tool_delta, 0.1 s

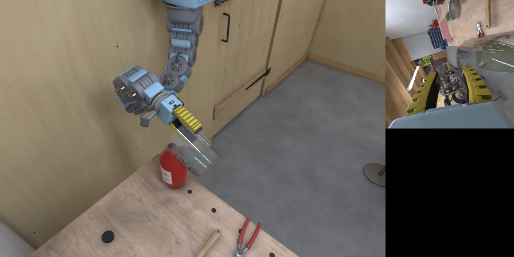R -2 541 529, 70 35 -63, -26 94 23, 45. Camera 874, -1 70 72, 100 2 0

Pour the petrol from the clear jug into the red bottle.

R501498499501500500490
